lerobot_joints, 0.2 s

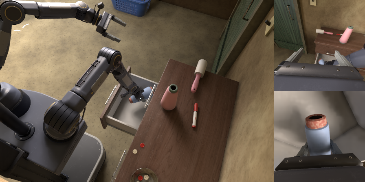R joints 6 84 -31 79 -161 6 -164, 537 -377 616, 31 -27 -91, 66 75 1, 67. L joints -26 58 -2 65 61 43 82, 599 -209 1091, 16 -90 -41, -98 -18 0, 110. Torso joints 543. Camera -133 -592 1879, 47 18 -86, 39 -92 3
{"right_j1.pos": 5.8, "right_j2.pos": 83.7, "right_j3.pos": -31.4, "right_j4.pos": 79.1, "right_j5.pos": -161.0, "right_j6.pos": 6.0, "right_j7.pos": -163.8, "right_grip.pos": 61, "left_j1.pos": -25.8, "left_j2.pos": 57.6, "left_j3.pos": -2.5, "left_j4.pos": 64.9, "left_j5.pos": 60.8, "left_j6.pos": 42.8, "left_j7.pos": 81.8, "left_grip.pos": 100, "t1.pos": 542.8}

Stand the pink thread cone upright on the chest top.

{"right_j1.pos": 7.6, "right_j2.pos": 88.6, "right_j3.pos": -31.9, "right_j4.pos": 74.7, "right_j5.pos": -161.0, "right_j6.pos": 7.1, "right_j7.pos": -163.8, "right_grip.pos": 52, "left_j1.pos": -25.8, "left_j2.pos": 57.6, "left_j3.pos": -2.5, "left_j4.pos": 64.9, "left_j5.pos": 60.8, "left_j6.pos": 42.9, "left_j7.pos": 81.7, "left_grip.pos": 100, "t1.pos": 542.8}
